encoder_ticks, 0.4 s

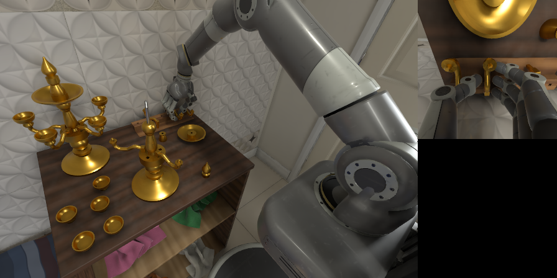R joints 0 55 -4 73 1 50 -115, 781 -2 48, 17 11 -98, -1 99 11, 20, tips 0 -23 176, 30 21 178, 0 21 178, -30 21 178. Torso joints 736. Base. Camera 57 399 571, 59 -50 -63, -59 -80 8
2051,2676,2003,2878,2061,2619,738,20,0,-23,176,30,21,178,0,21,178,-30,21,178,736,0,0,2048

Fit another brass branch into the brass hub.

2051,2676,2003,2878,2061,2619,738,5,0,-15,176,30,12,178,0,12,178,-30,14,178,736,0,0,2048
